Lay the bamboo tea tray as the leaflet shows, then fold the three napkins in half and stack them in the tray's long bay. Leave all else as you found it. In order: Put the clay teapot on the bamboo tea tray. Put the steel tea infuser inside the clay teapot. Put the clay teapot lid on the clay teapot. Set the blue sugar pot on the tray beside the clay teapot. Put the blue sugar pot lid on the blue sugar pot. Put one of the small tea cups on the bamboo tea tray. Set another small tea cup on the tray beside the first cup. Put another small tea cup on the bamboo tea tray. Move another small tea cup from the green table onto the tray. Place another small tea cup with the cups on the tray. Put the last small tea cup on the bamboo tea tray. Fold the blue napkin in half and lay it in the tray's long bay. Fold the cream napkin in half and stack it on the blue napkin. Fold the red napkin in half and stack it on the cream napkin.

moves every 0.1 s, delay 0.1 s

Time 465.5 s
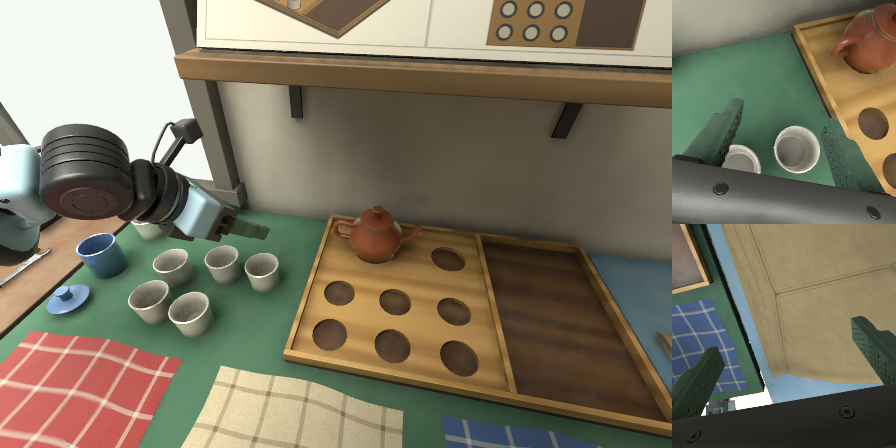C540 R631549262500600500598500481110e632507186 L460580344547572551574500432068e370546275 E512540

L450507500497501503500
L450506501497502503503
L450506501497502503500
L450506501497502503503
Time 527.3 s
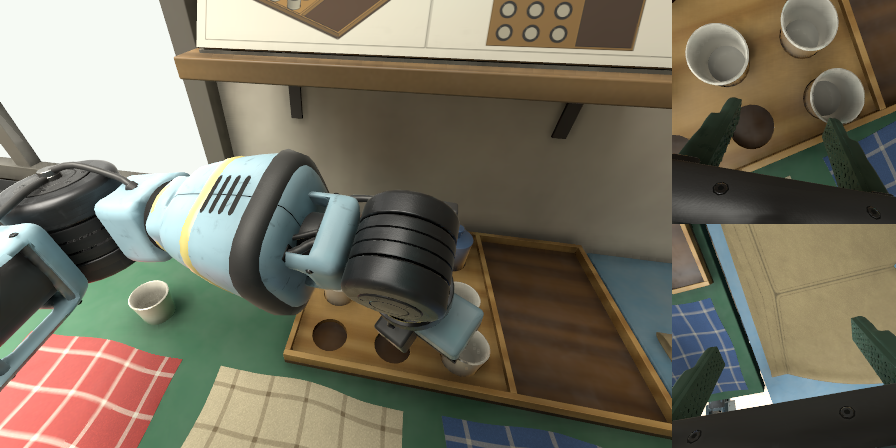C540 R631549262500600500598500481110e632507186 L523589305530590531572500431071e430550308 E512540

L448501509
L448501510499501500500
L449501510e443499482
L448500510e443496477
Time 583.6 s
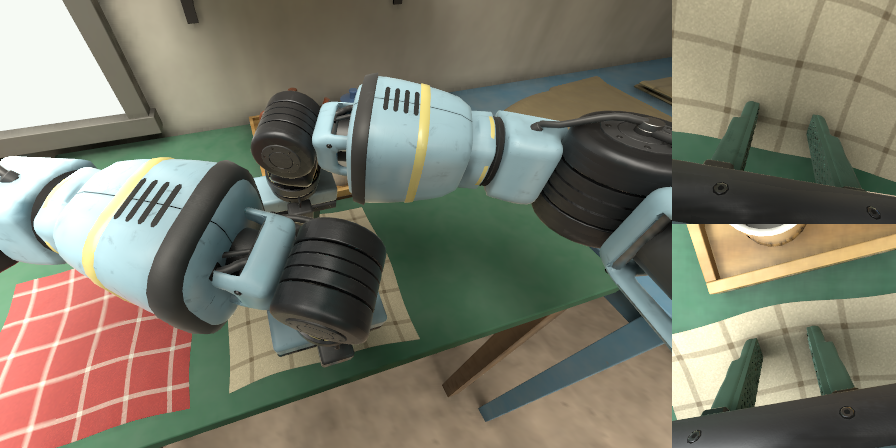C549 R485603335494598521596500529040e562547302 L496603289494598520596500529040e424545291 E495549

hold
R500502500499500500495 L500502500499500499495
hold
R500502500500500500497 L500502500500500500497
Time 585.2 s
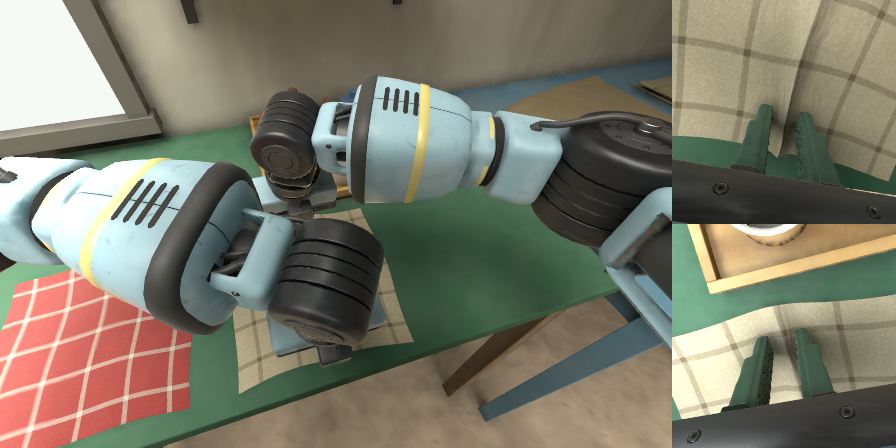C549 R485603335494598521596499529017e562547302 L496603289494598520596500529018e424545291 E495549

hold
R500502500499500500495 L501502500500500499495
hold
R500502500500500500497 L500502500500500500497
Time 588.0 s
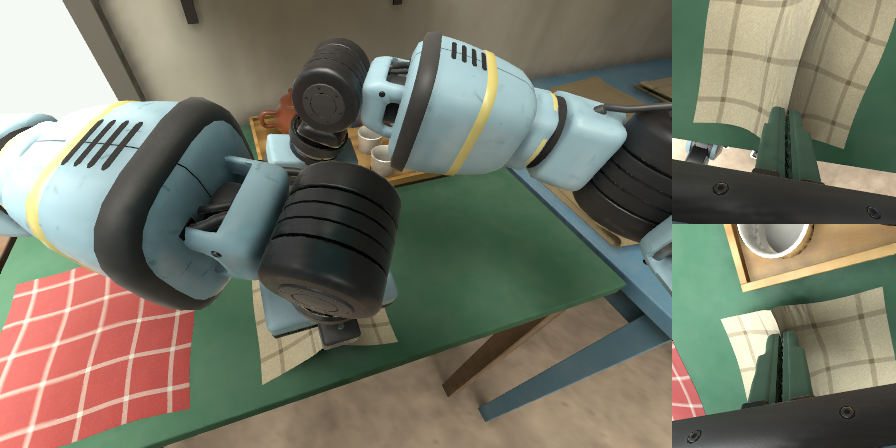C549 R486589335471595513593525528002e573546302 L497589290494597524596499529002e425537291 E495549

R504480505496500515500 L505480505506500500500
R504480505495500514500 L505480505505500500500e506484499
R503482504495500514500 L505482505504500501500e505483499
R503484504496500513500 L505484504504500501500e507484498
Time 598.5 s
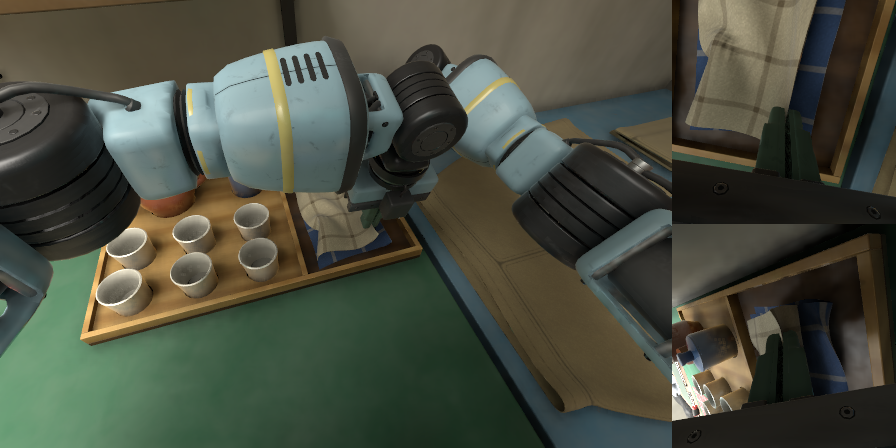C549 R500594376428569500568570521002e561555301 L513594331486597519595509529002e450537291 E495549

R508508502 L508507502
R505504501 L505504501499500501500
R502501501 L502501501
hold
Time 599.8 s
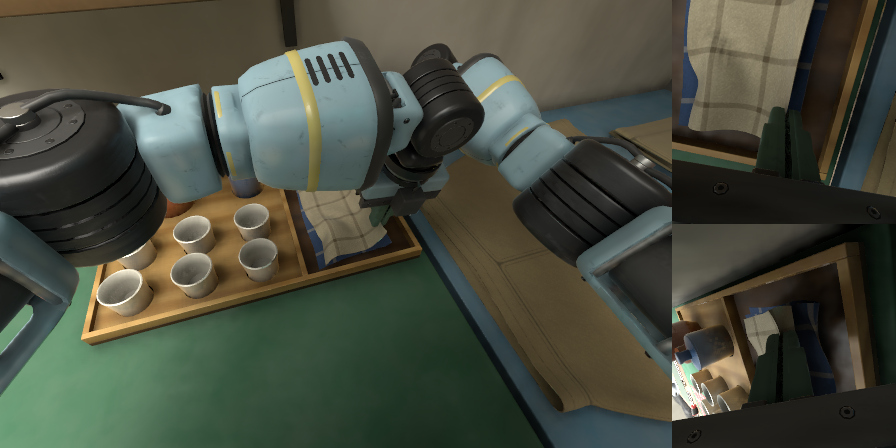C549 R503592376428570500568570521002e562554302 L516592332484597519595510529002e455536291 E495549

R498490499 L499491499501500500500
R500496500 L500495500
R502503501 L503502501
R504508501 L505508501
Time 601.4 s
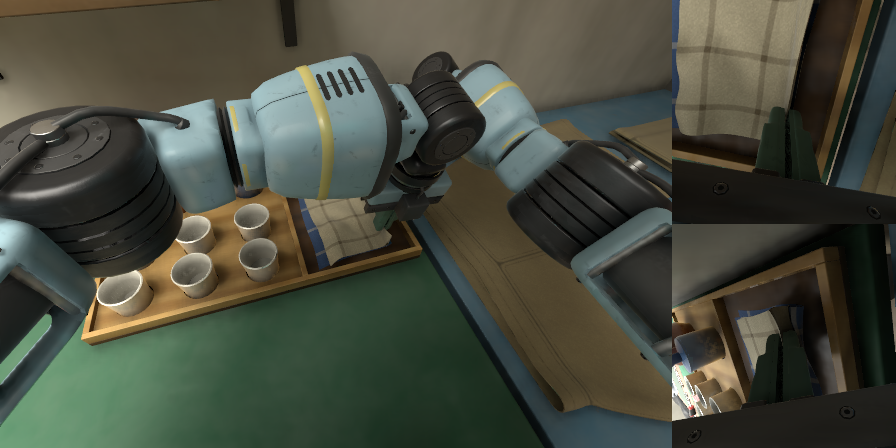C549 R505597377428569500568570521007e560555301 L518597332485597517595510529004e457540290 E495549

hold
R500498500500500500506 L500499500500500499508
R501497501 L501499500
R502496501 L501498501
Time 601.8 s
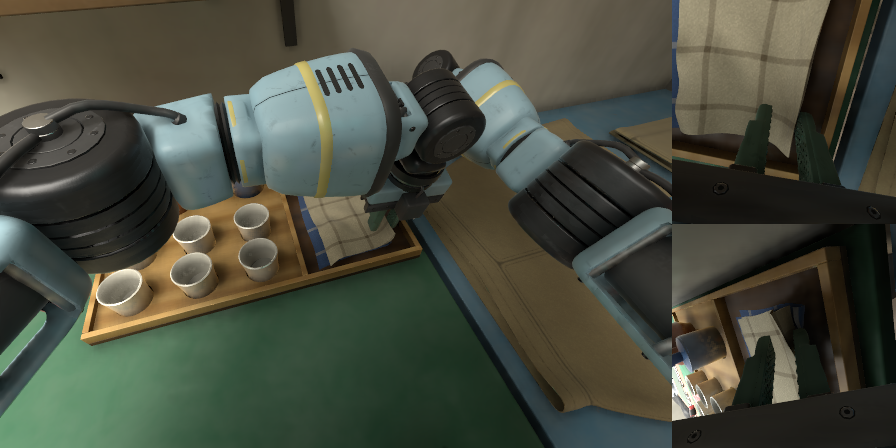C549 R505596377428570500568570521018e560555301 L518597332485597517595509529022e457539290 E495549

R504494501 L503496501
R507493502500500500503 L504495501500500499503
R508492502 L505493500
R507491501500500500505 L505491500500500500503
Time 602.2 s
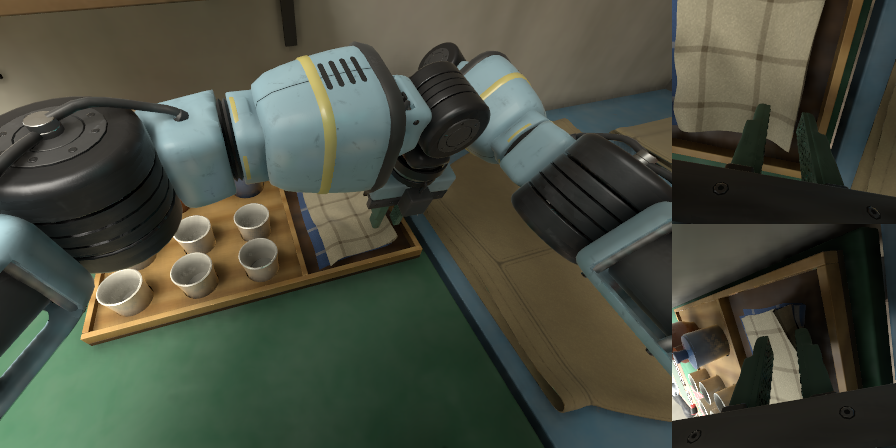C549 R507593378428569500568570521021e561553302 L520595333486598517595508529025e458538290 E495549

R507488499 L504488498
R506486496500500500506e523501500 L502486494500500500506
R501487489500500499500e532505498 L497485487501500499500
R495488482501500498507 L493486479501500499506
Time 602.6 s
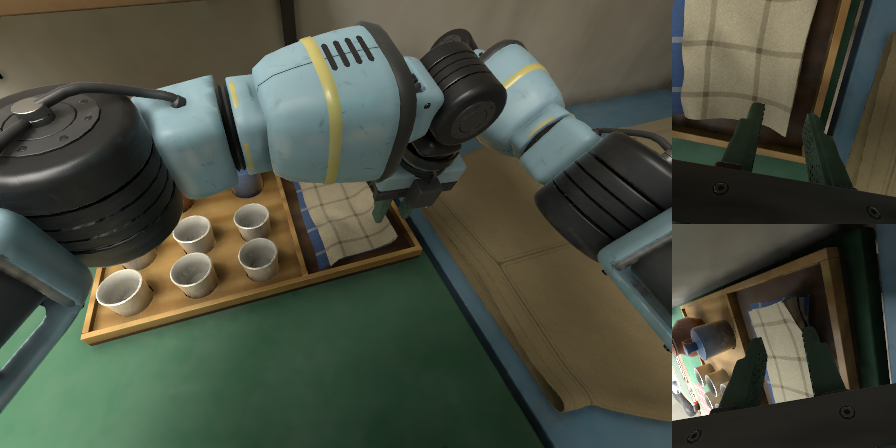C549 R509588376429570500569570521032e570554302 L520589330487597518596508528034e457535290 E495549

R491489475501500497500 L489487472500500498500
R489489472501500496506 L488488468500500497505
R488490470501500496500 L486489466
R486492469501499496500 L486490466500500498500
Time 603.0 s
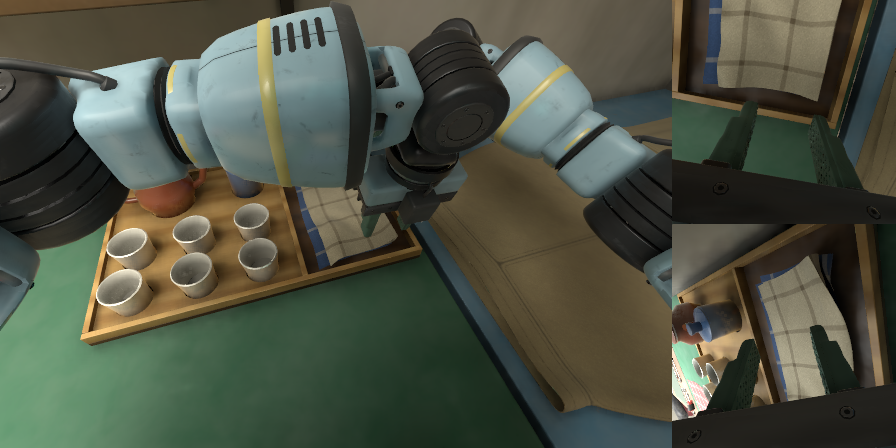C549 R505583364433574502573565522045e583557299 L515584317490598519596504529045e446533291 E495549

R486494468501499495500e514496497 L486494467500500498500
R484497467502500494500 L485498467500499498500
R484499467502500493500 L486500467
R485500469502499493500 L487500468500500499500
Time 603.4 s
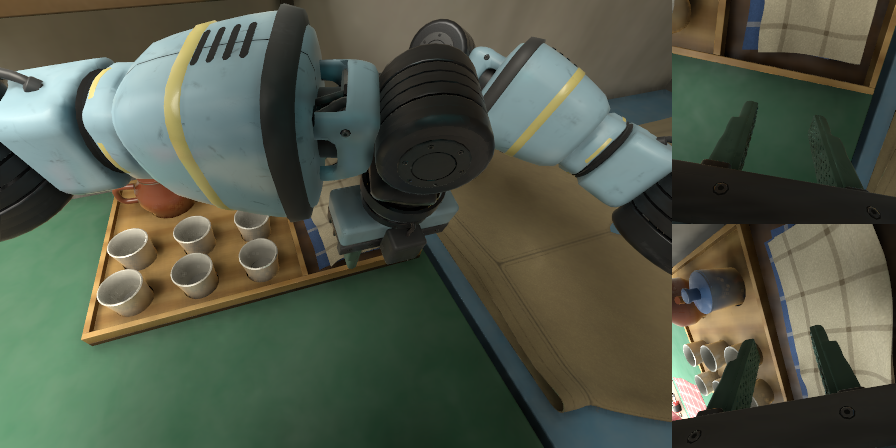C549 R499582352439579504577559523045e587556298 L510582304493598520596501529045e439532292 E495549

R488499476501499495500 L490500476
R492500483501500497500 L492500484499500499500
R496500492500500498500 L496501492
L499501497
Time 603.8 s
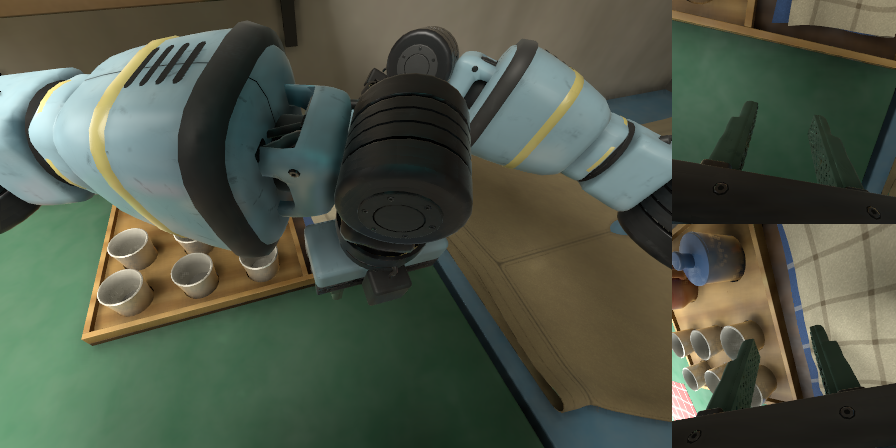C549 R495582343444583506581553524045e588555298 L506582295494598520596500529045e434533291 E495549

hold
R500500500
hold
B499501500
B498504500
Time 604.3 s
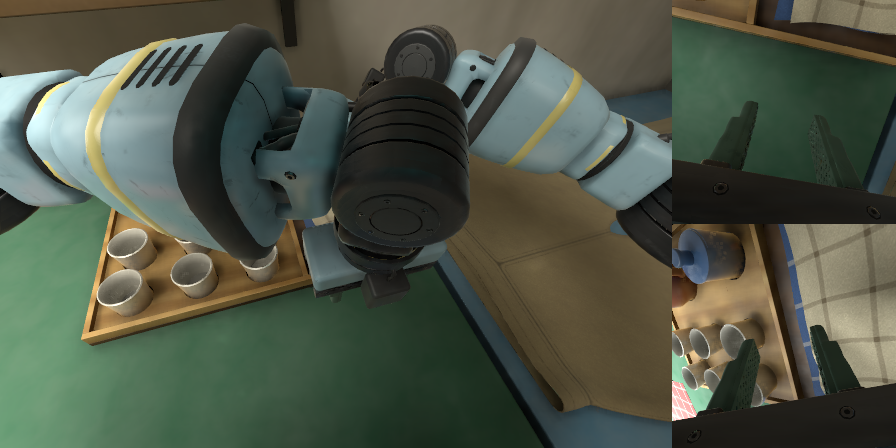C549 R495582343445583505581553524045e588554299 L506582295494598520596500529045e434533291 E495549

B496507500
B495509500
B493512500
B492514500
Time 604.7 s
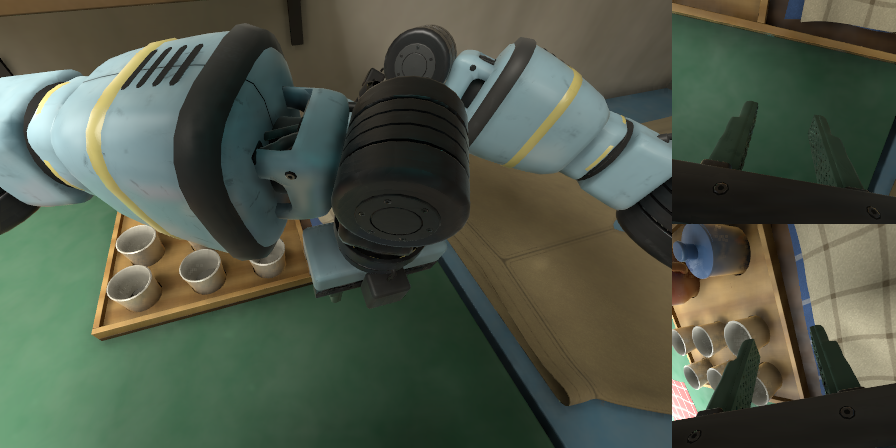C549 R495582343445583505581553524045e588554299 L506582295494598520596500529045e434533292 E495549

B490517501
B489519501
B488522500
B487524500
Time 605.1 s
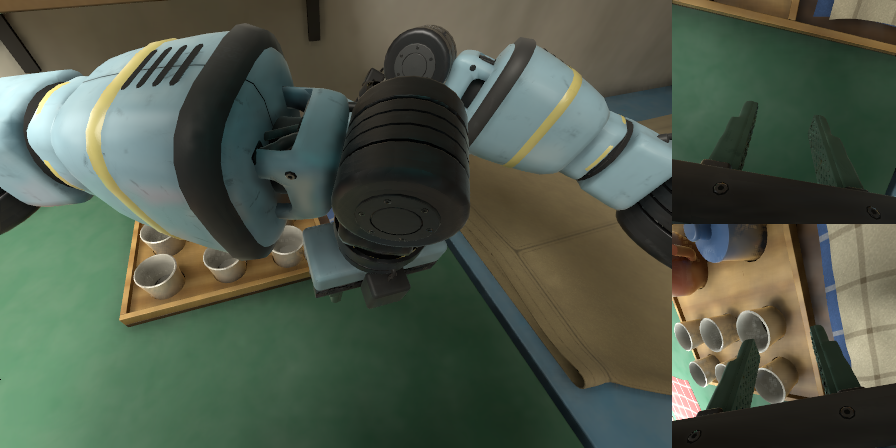C549 R495582343445583505581553524045e587554299 L506582295494598520596500529045e433533291 E495549

B486526500
B485528501
B483530501
B482531501
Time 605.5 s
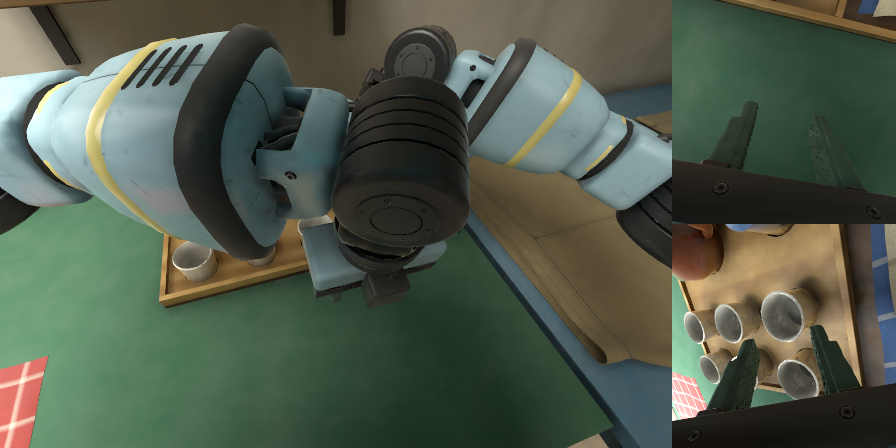C549 R495582342445583505581553524045e587554298 L506582295494598520596500529045e433533291 E495549

B481533500
B481535500
B480536500
B479537501
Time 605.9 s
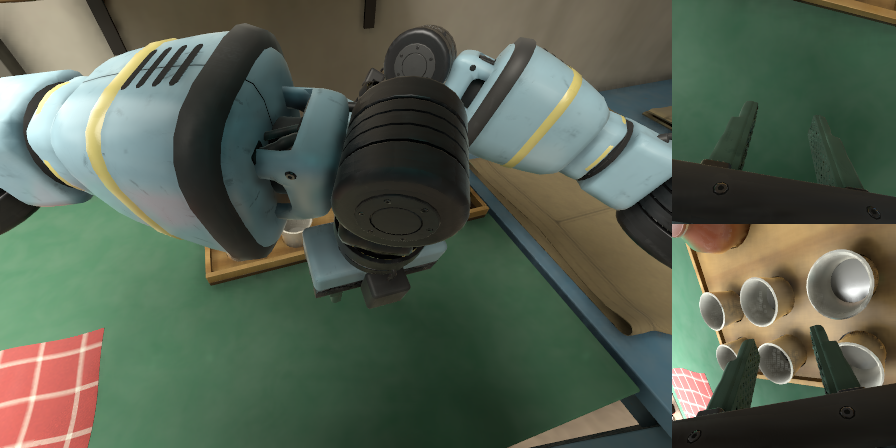C549 R495582342445583505581553524045e588554299 L506582295494598520596500529045e434533291 E495549

B479538501
B479539501
B478540500
B477541500
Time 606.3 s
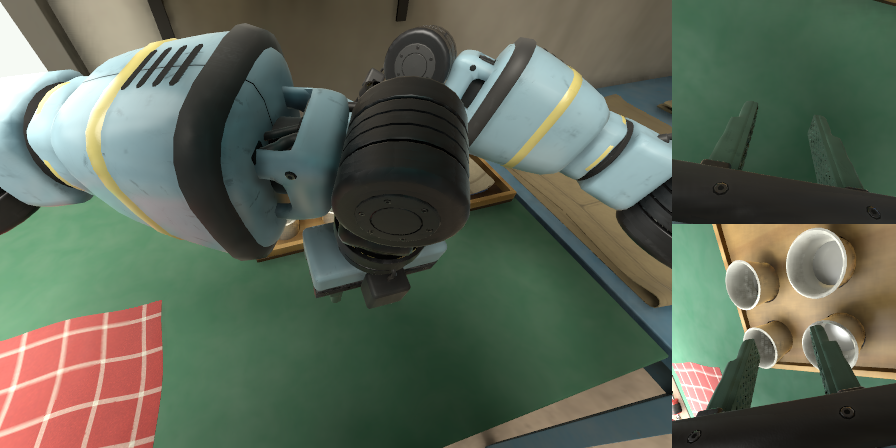C549 R495582342445583505581553524045e590554300 L506582295494598520596500529045e436533293 E495549

B477540501
B477540501
B478540501
B478540500
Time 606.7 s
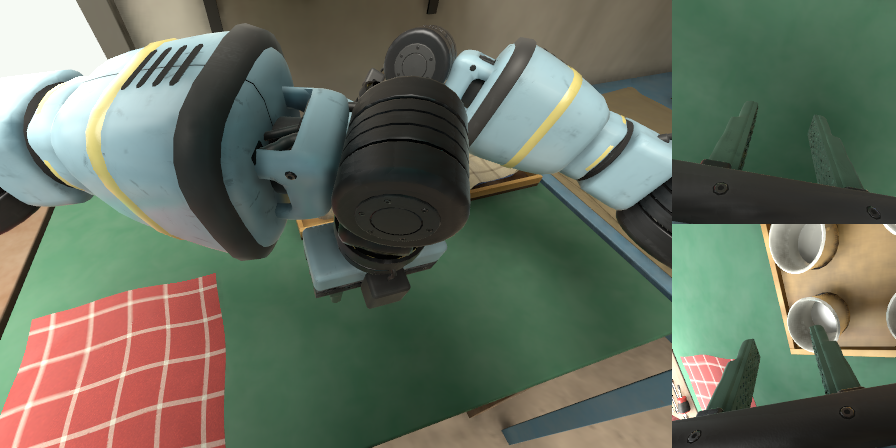C549 R495582343445583505581553524045e587554299 L506582295494598520596500529045e433533291 E495549

B478540500
B478540501
B479539501
B479537501
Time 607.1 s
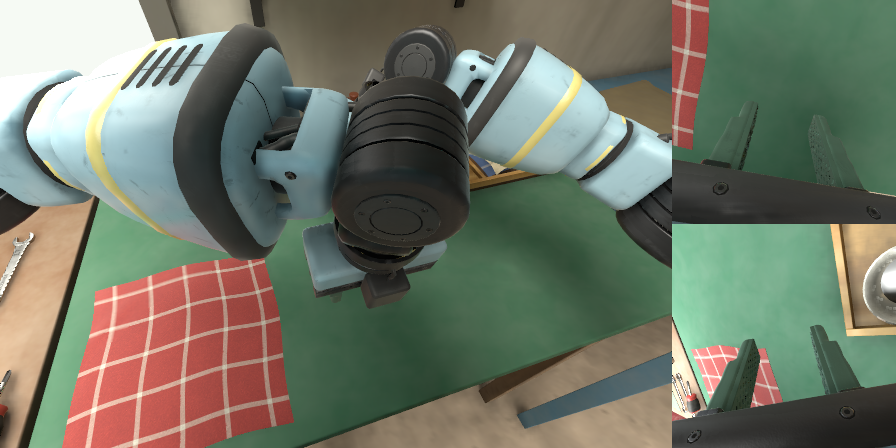C549 R495582343445583505581553524045e588554299 L506582295494598520596500529045e434533292 E495549

B480536500
B481535500
B481533501
B482532501
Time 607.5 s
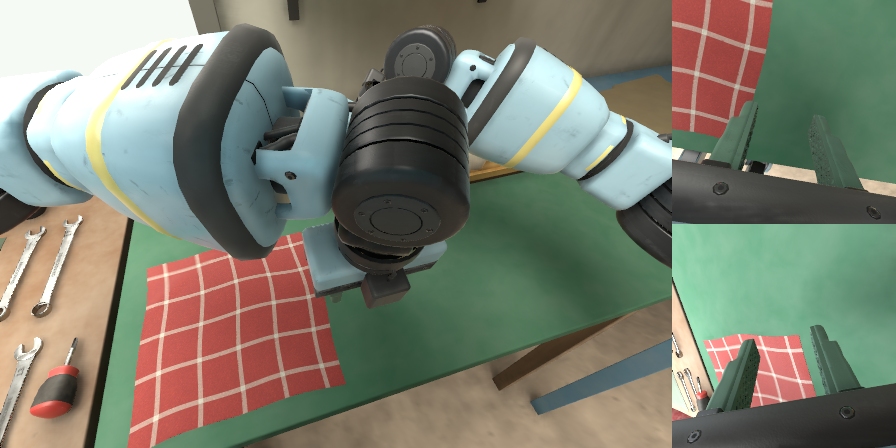C549 R495582343445583505581553524045e589554300 L506582295494598520596500529045e435533293 E495549

B483530501
B484528500
B485526500
B487524500
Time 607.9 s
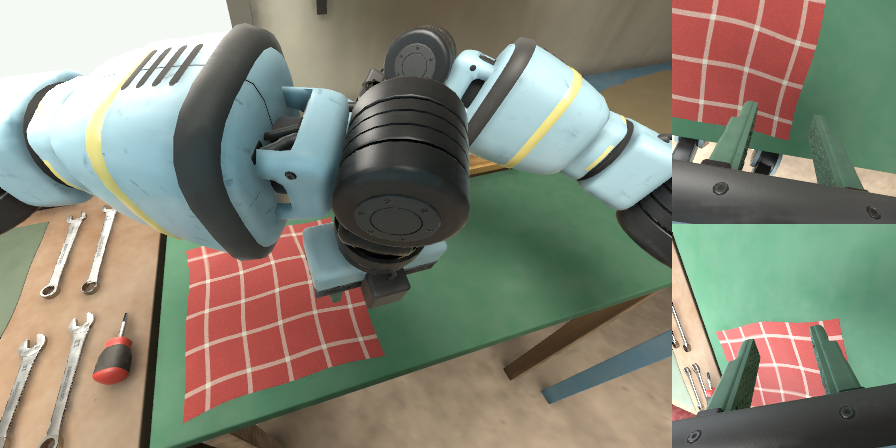C549 R495582343445583505581553524045e588554299 L506582295494598520596500529045e434533292 E495549

B488522501
B489520501
B491517500
B492515500
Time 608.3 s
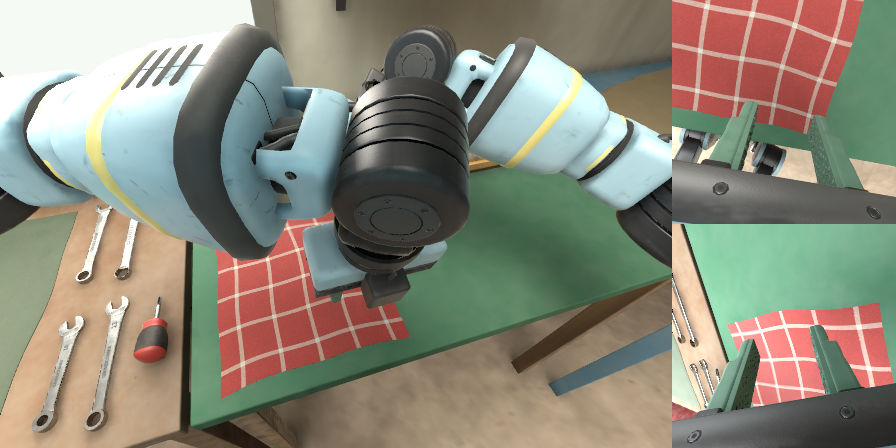C549 R495582343445583505581553524045e588554299 L506582295494598520596500529045e434533292 E495549

B493512500
B494510500
B496507500
B498504500
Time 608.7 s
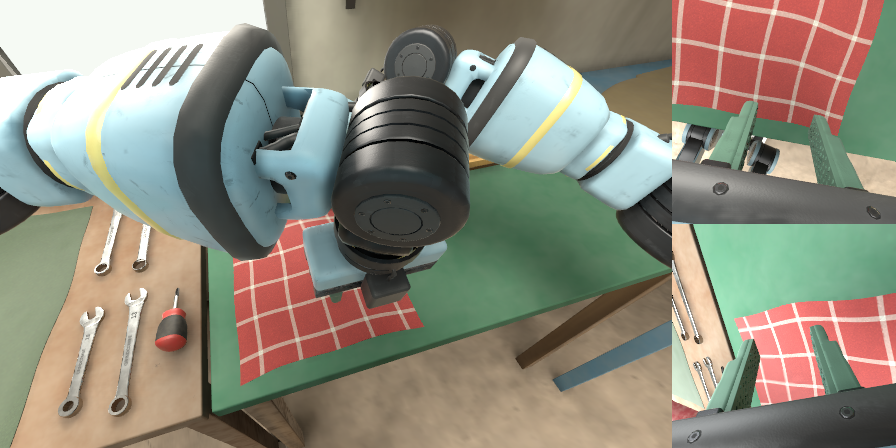C549 R495582343445583505581553524045e588554299 L506582295494598520596500529045e434533292 E495549

hold
hold
hold
hold
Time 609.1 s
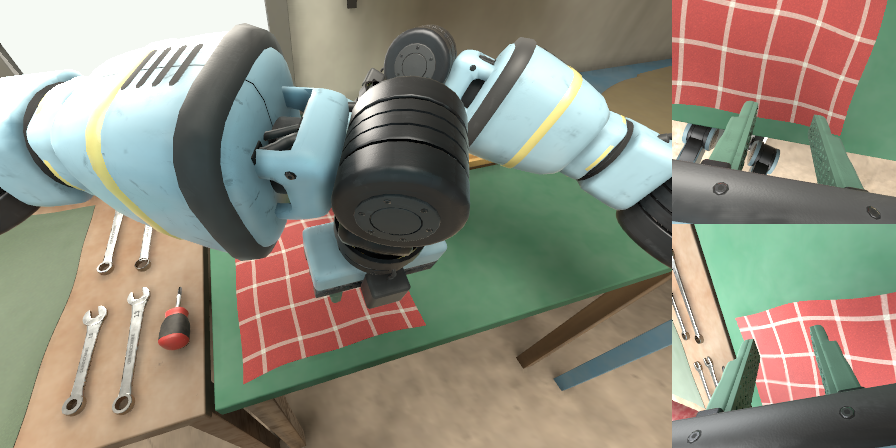C549 R495582343445583505581553524045e587554299 L506582295494598520596500529045e433533291 E495549

hold
R499502499501500497500 L499502500
R497505498502500494500 L497505499
R494509497503500491500 L495509498
R492512496504501487500 L494511498
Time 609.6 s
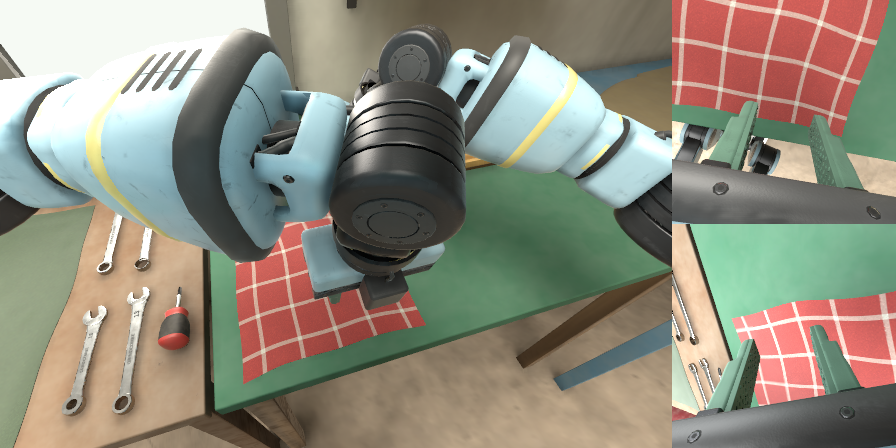C549 R494584342450586507584547525045e585553300 L505584295494598520596500529045e432534291 E495549

R491513496504501485500 L493513498500501500500
R492513496504500485500 L492514497
R492513496505500484500 L492514497
R492513495505500484500 L493513498
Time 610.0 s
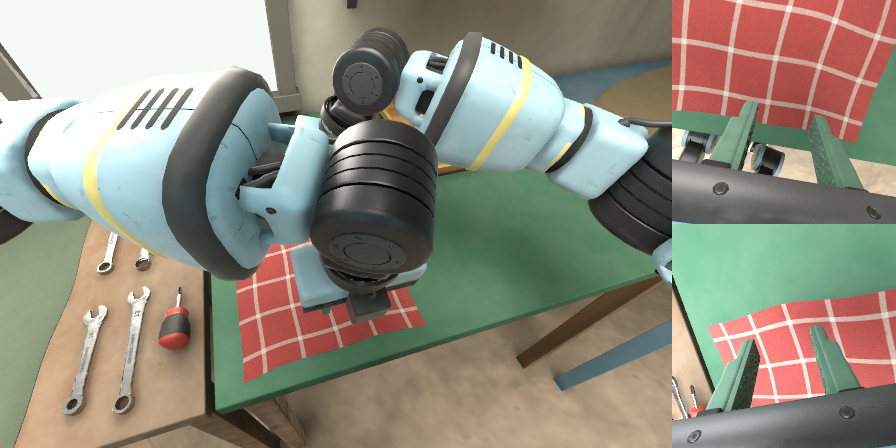C549 R490589340469594512593527527045e575549302 L502589294494598520596500528045e429538291 E495549

R492512495505500485500 L493513498
R493513496504501486500 L493514498
R494515497503501490500 L495516498
R496517498502500493500e486499500 L497518499500501500500
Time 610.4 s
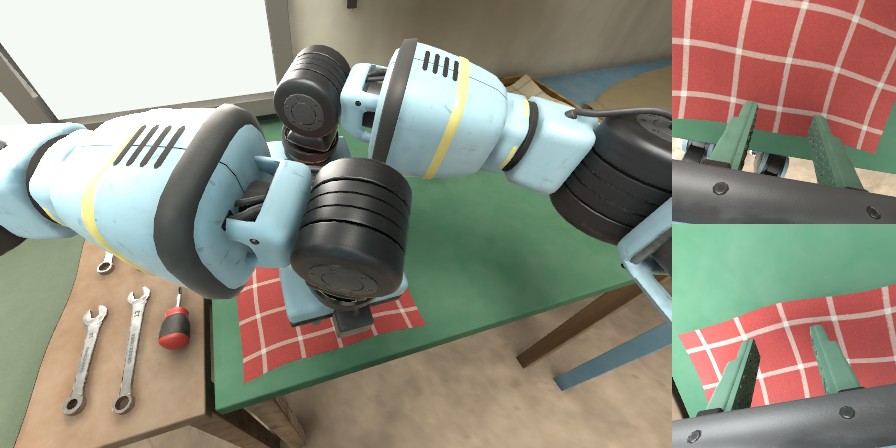C549 R487595338490598519596504527045e564547302 L499595293494598520596500528045e427541291 E495549

R499518498 L499517499
R500516499 L499515500
R500513500 L500512500
R500508500 L500509500
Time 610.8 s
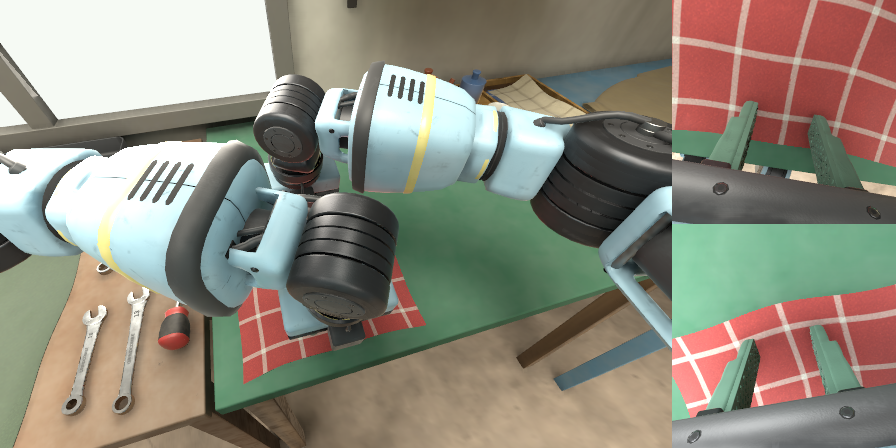C549 R486602338494598520596500527045e562549302 L499602292494598520596500527045e426545291 E495549

R500505500 L500505500
L500503500e500498500
R500502500
hold
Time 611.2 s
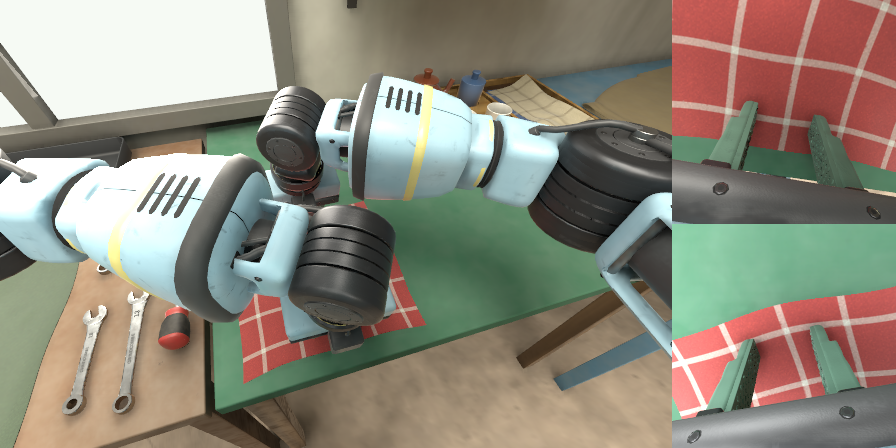C549 R486604338494598520596500527045e562549302 L499604293494598520596500527045e426545291 E495549

hold
R500502500500500500495 L500502500500500500495
hold
R500502500500500500495
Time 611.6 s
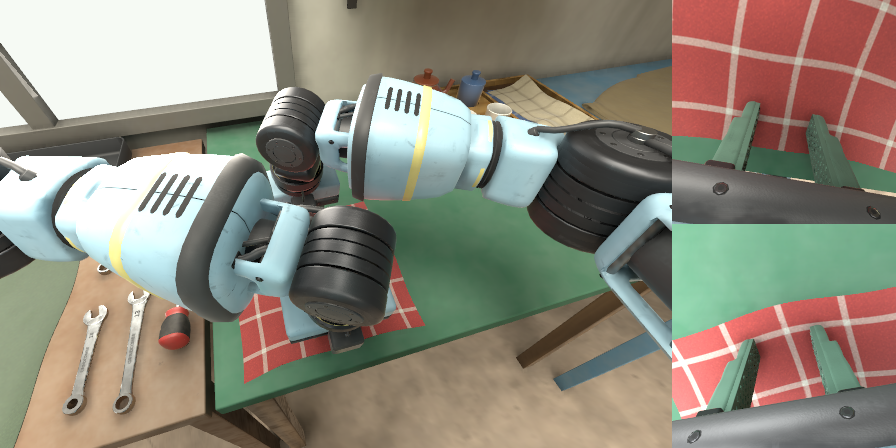C549 R486604338495598520596500527040e562549302 L499604293494598520596500527041e426545291 E495549

R500502500499500500497 L500502500500500500497
hold
hold
hold
R500502500500500500496 L500502500500500500496
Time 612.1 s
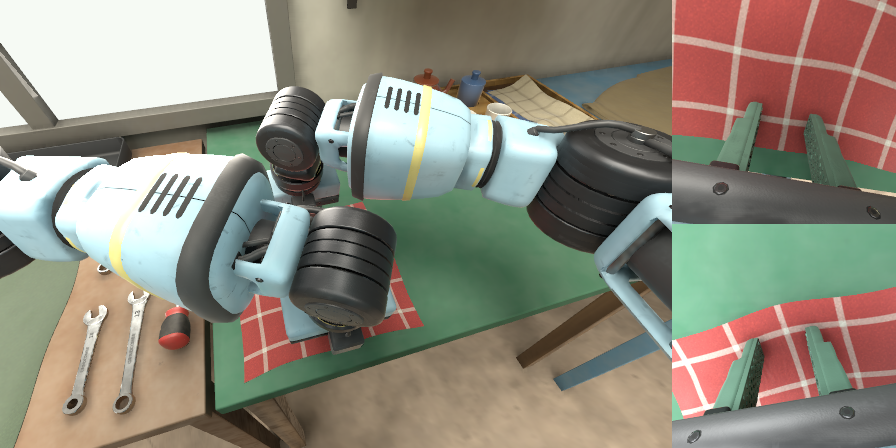C549 R486604338495598520596500527038e562549302 L499604293494598520596500527038e426545291 E495549

hold
hold
hold
R500502500500500501495 L500502500499500500495
hold
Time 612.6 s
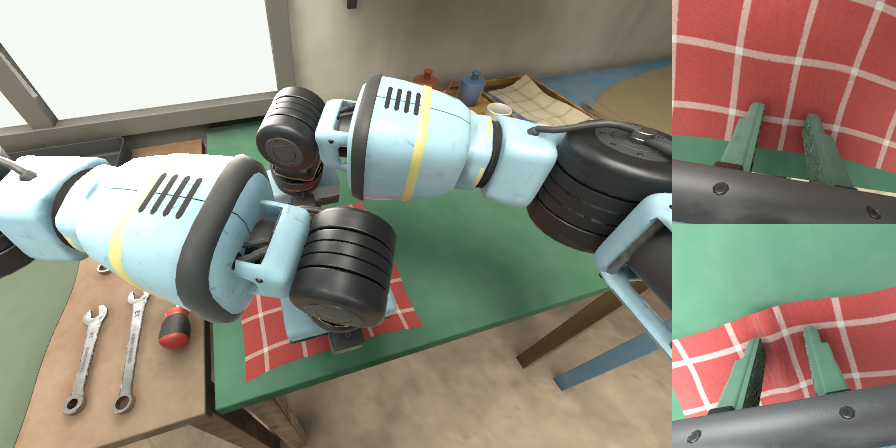C549 R486604338495598520596500527029e562549302 L499604293494598520596500527030e426545291 E495549

R500502500500500500497 L500502500500500500497
R499502500500500500490
R499502500
R499502500500500500504 L500502500500500500495
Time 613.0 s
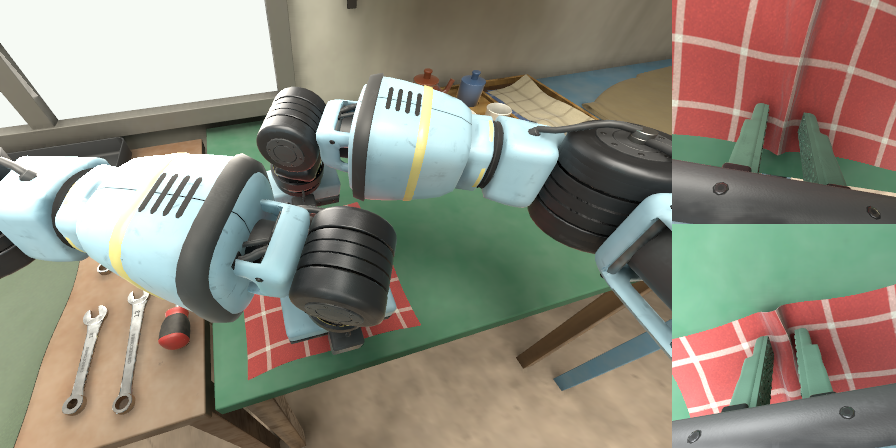C549 R486604338494598520596500527019e562549302 L499604293494598520596500527027e426545291 E495549

hold
hold
R500502500499500500495 L500502500499500500495
hold
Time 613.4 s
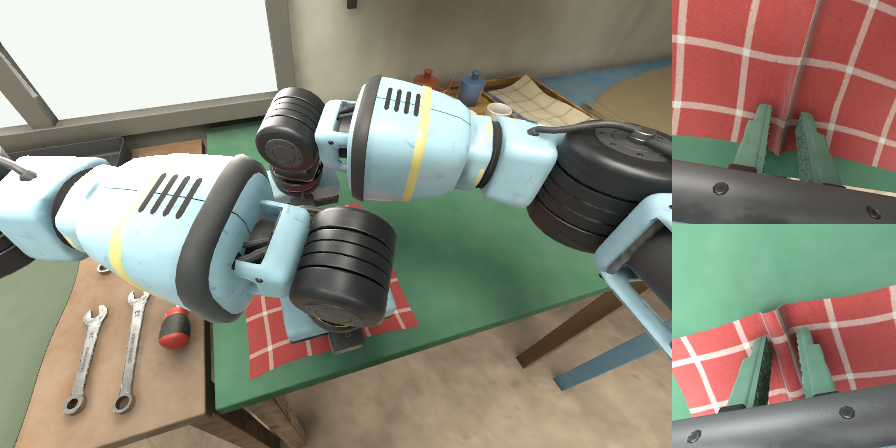C549 R486604338495598521596500527023e562549302 L499604293494598520596500527023e426545291 E495549

R500502500500500500497
hold
hold
R500502500500500500496 L500502500500500500495
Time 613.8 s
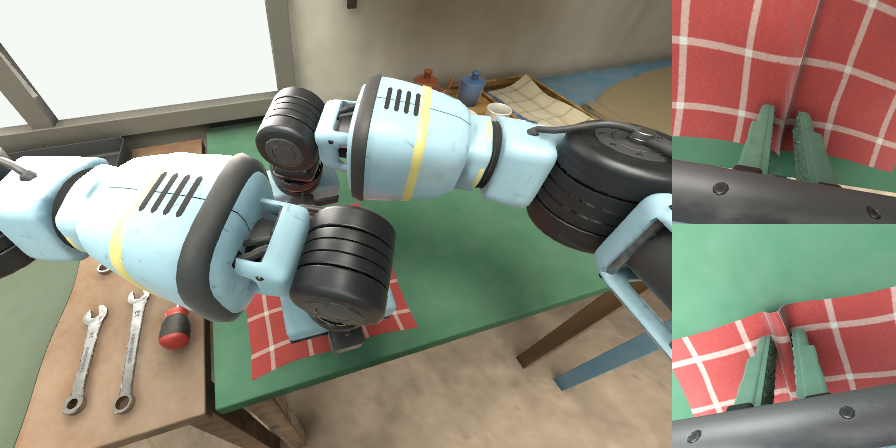C549 R486604338495598520596500527016e562549302 L499604293494598520596500527018e426545291 E495549

hold
L500502500500500500497
hold
R501502500499500500496 L500502500500500500497
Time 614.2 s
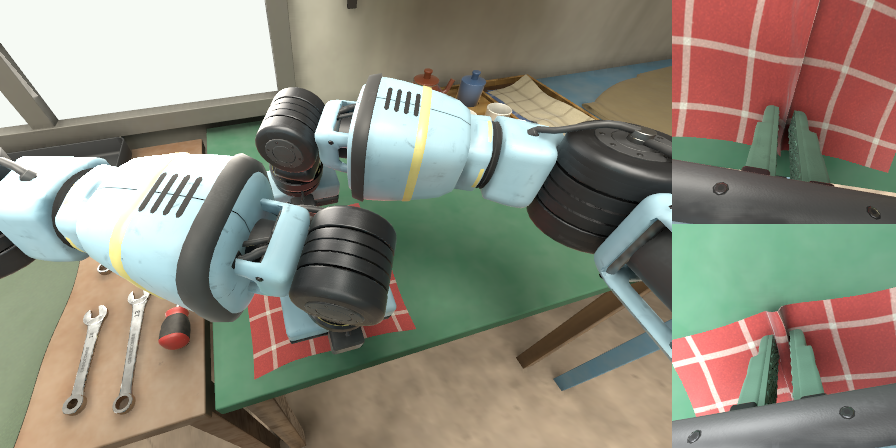C549 R486604338495598521596500527012e562549302 L499604293494598520596500527011e426545291 E495549

hold
L500502500500500500497
R500502501500500500500
R500502501500500500497
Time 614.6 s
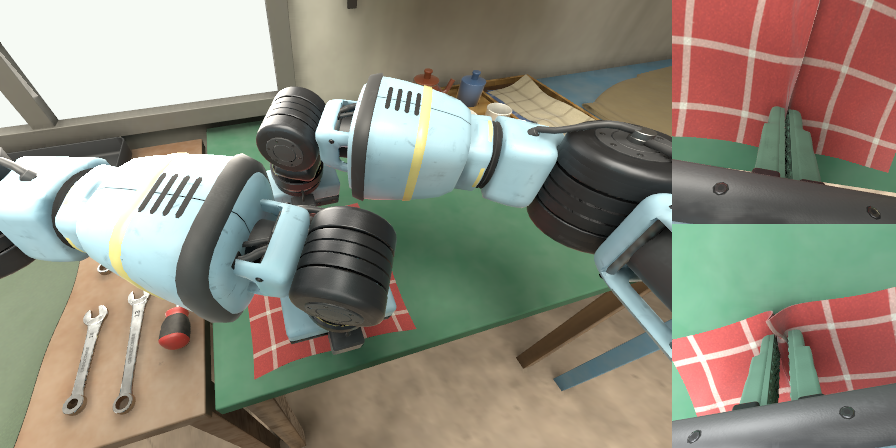C549 R486604338494598520596500527010e562549302 L499604293494598520596500527002e426545291 E495549

hold
L500502500500500500497
hold
hold
R500502500500500500495
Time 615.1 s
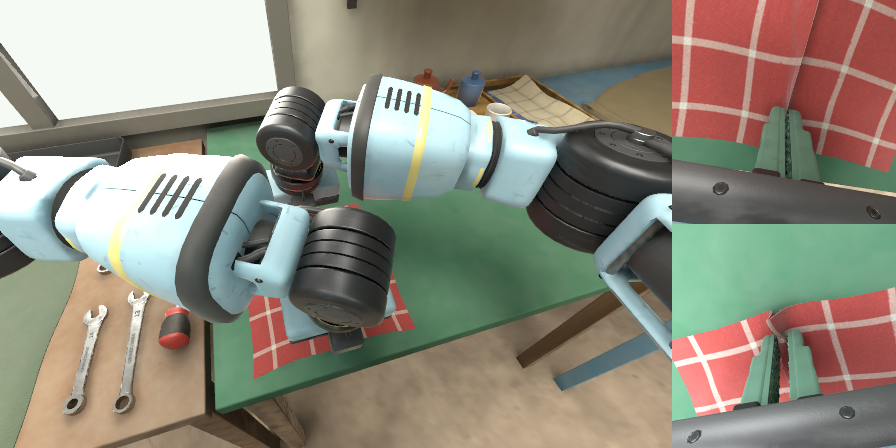C549 R486604338494598520596500527009e562549302 L499604293494598520596500527002e426545291 E495549

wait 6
R500501500
R500500500 L500501500
R500499500 L500499500
R500498500 L500498500
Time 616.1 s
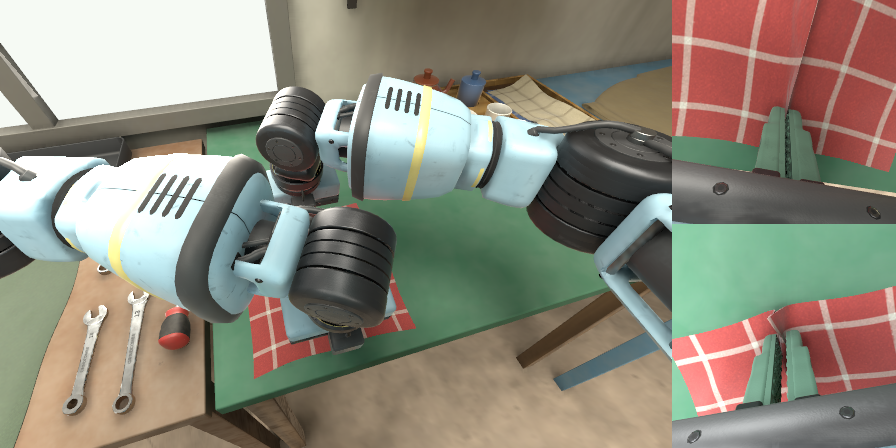C549 R486603338494598520596500527002e562549302 L499604293494598520596500527002e426545291 E495549

R500496500 L500496500
R500495500 L500495499
R500493501500500501500 L500494499
R499492501500500502500 L500492500
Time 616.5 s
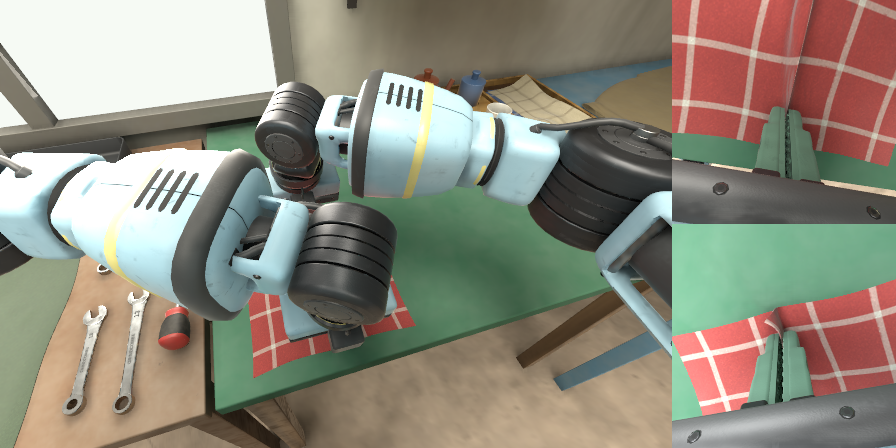C549 R486602338494598520596500527002e562548302 L499602292494598520596500527002e426544291 E495549

R499489500499500504500 L500489500
R500487500499500505500 L500487500
R500487500499500505500 L500487500
R500488500499500504500 L500488500
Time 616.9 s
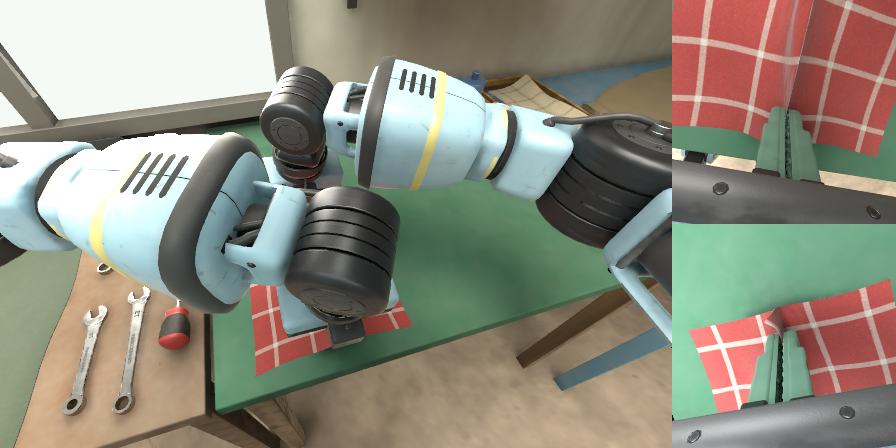C549 R486598338490598519596505527002e565548302 L499598292494598520596500527002e426542291 E495549

R500491501499500503500 L500491500
R500494501499500502500 L500495500
L500498500
R500499500
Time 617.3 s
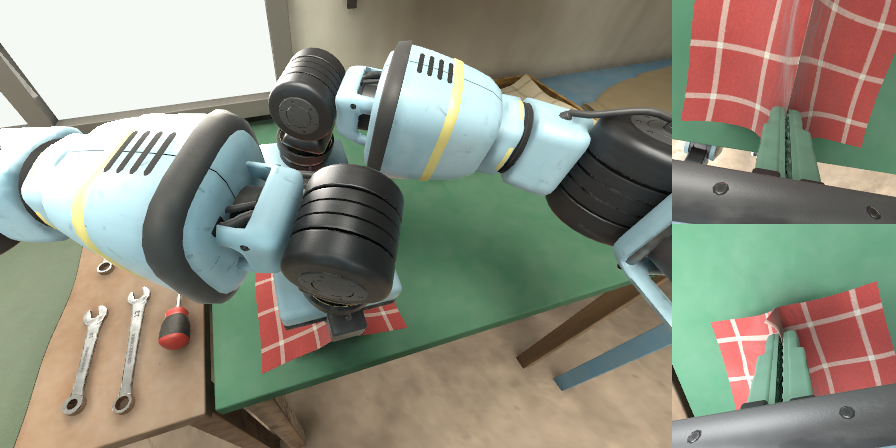C549 R486593338485597517596510527002e567547302 L499594293494598520596500527002e426540291 E495549

hold
hold
R500498501500500502500 L501497500
R501495501499500505500 L501494500501500500500
R503490502498500509500 L502490501503500500500
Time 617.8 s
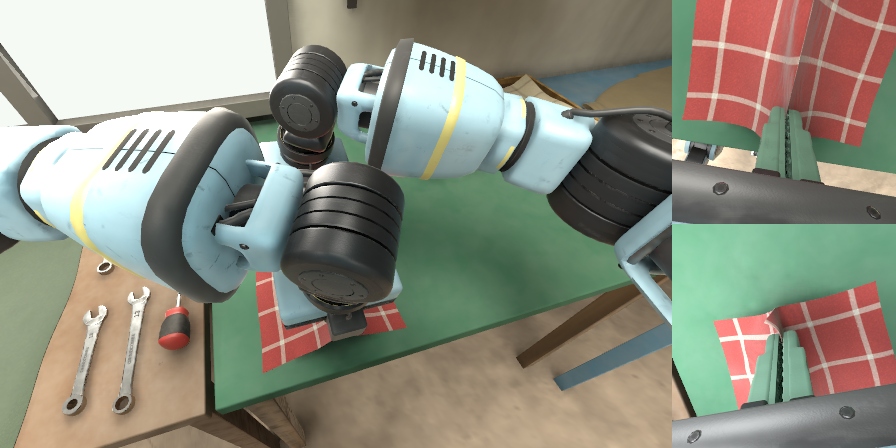C549 R486593338484597517596511527002e567547302 L499594293494598520596500527002e426540291 E495549

R504486502497500512500 L503486502504500500500
R504483503496500514500e521502498 L504482502505500500500e505485500
R504481503496500514500 L504481502505500500500e506483499
R504480503496500515500 L504482502505500500500
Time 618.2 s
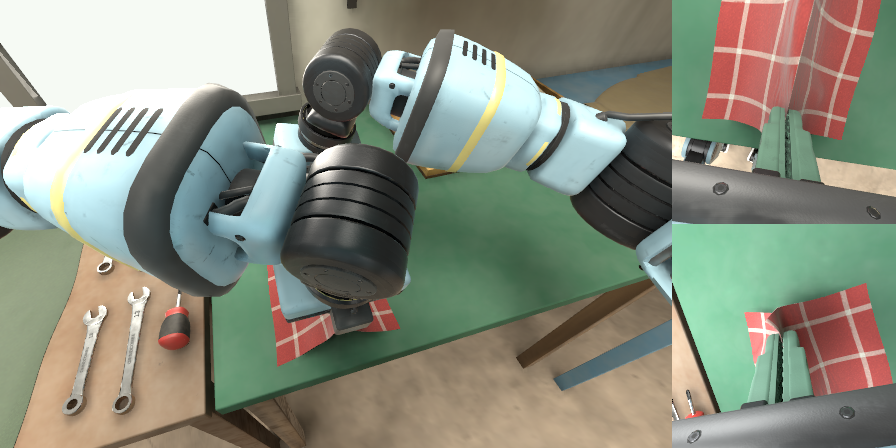C549 R488586339466593512592530526002e577548301 L500587293494596527596498527002e428534291 E495549

R504482503496500515500 L504482503505499500500
R505484504495500514500 L504483503504499500500
R504484504496500513500 L504483503504500500500
R503485503496500513500 L504484502504500500500
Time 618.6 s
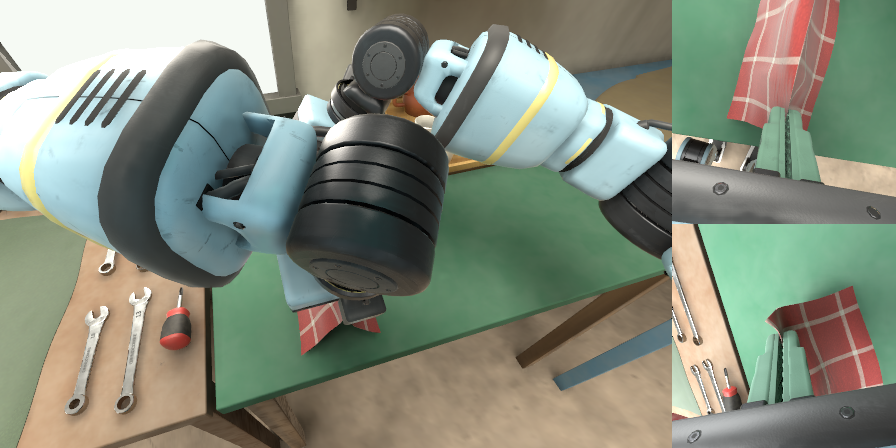C549 R490579340447585506583550524002e584552300 L502580295494594533596496528002e430530291 E495549

R503485502497500513500 L505485502504500500500e505481497
R503486503497500512500 L504486502503500500500e505476495
R503487503497500511500 L503487502503500500500e504479495
R502489502498500508500 L502490501502500500500
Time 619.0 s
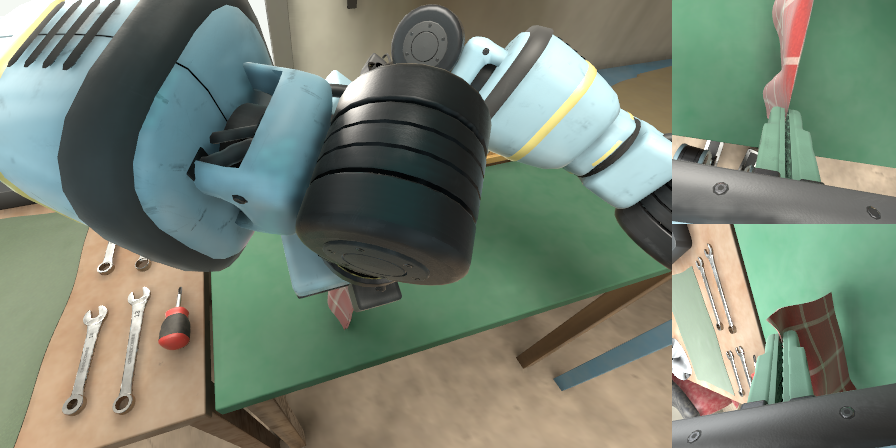C549 R491572341433574502573566521002e589556298 L504573296494592539596495528002e432520289 E495549

R501495501498500505500 L502494501501500500500
R501498501 L501497500
R500500501500501501500
hold
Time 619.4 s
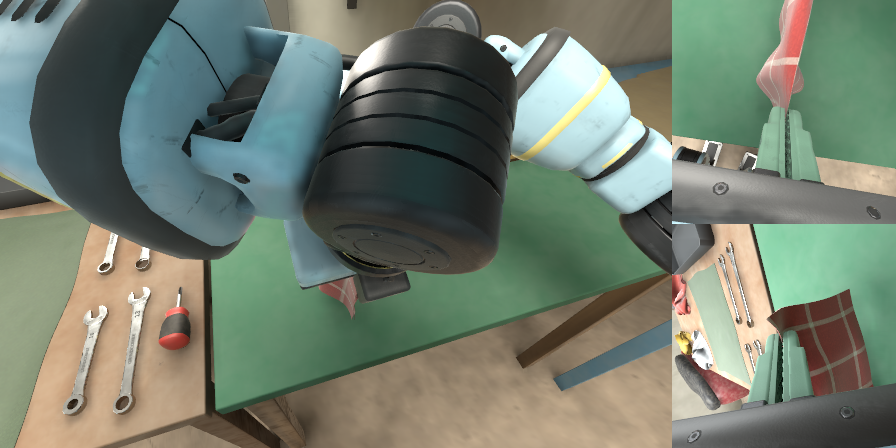C549 R492570341428569500568571519002e590557298 L504570296494591540596495528002e433519289 E495549

hold
R500500501
hold
hold
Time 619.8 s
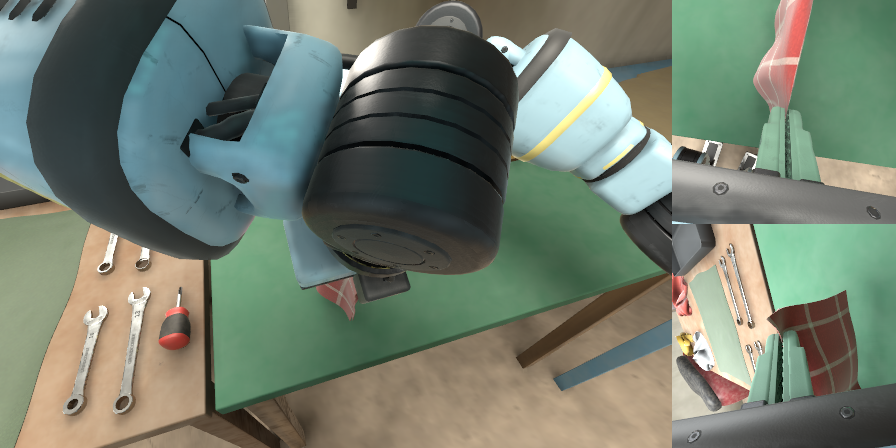C549 R492570341428569501568571519002e590557298 L504570296494591540596495528002e433519289 E495549

hold
hold
hold
hold
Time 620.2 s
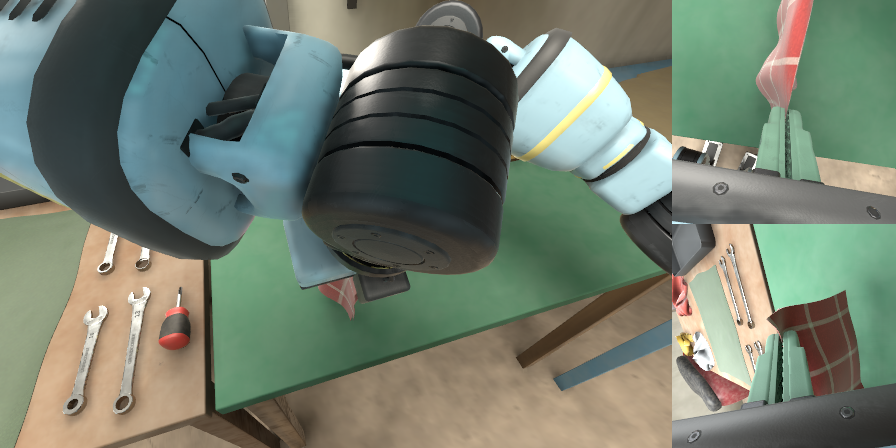C549 R492570341428569501568571519002e590557298 L504570296494591540596495528002e433519289 E495549

hold
hold
hold
hold
